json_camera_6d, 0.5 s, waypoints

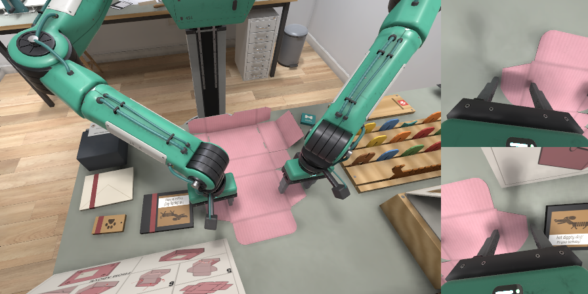R -13 159 579, 7 59 81, -97 22 -8, 70. L 216 115 606, -5 61 79, -98 14 -17, 70. Base. Camera 579, -2 -59 -80
{"right": {"position": [-0.013, 0.159, 0.579], "rotation": [0.219, 0.781, -0.586, -0.973, 0.216, -0.077], "gripper": 0.070}, "left": {"position": [0.216, 0.115, 0.606], "rotation": [0.213, 0.783, -0.585, -0.976, 0.141, -0.166], "gripper": 0.070}, "base": [0.000, 0.000, 0.000]}

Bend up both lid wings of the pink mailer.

{"right": {"position": [-0.013, 0.167, 0.586], "rotation": [0.218, 0.779, -0.588, -0.974, 0.216, -0.076], "gripper": 0.070}, "left": {"position": [0.216, 0.121, 0.614], "rotation": [0.211, 0.783, -0.585, -0.976, 0.139, -0.165], "gripper": 0.070}, "base": [0.000, -0.001, 0.000]}
